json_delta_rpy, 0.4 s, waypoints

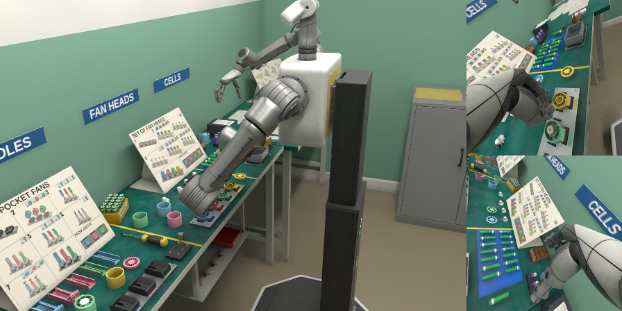R 572 -499 288, 0 0 -100, 71 71 0, 104, tips 9 -10 133, 25 112 135, 6 113 135, -11 113 131. L 377 -7 107, 0 -1 -100, -65 76 -1, 12, tips 16 -37 134, 26 -65 135, 7 -64 135, -11 -46 60. Base. Camera -268 1404 863, 37 -84 -40, -92 -39 -4

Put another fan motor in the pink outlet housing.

{"right": {"position": {"x": 0.0, "y": -0.1, "z": -0.4}, "thumb": {"thumb_x": 0.0, "thumb_y": 0.1, "thumb_z": 0.0}, "index": {"index_x": 0.0, "index_y": -0.1, "index_z": 0.0}, "middle": {"middle_x": 0.1, "middle_y": 0.0, "middle_z": 0.0}, "ring": {"ring_x": -0.1, "ring_y": -0.1, "ring_z": 0.0}}, "left": {"position": {"x": 9.6, "y": 107.4, "z": -17.9}, "rotation": {"roll": 0.5, "pitch": 0.2, "yaw": 4.4}, "grip": 0.00, "thumb": {"thumb_x": 0.0, "thumb_y": -11.0, "thumb_z": -4.0}, "index": {"index_x": -1.1, "index_y": 5.9, "index_z": -1.9}, "middle": {"middle_x": -0.2, "middle_y": 4.8, "middle_z": -1.9}, "ring": {"ring_x": 0.0, "ring_y": 0.1, "ring_z": 0.3}}, "base": {"forward": 0.0, "left": 0.1, "turn_left": 0.0}}
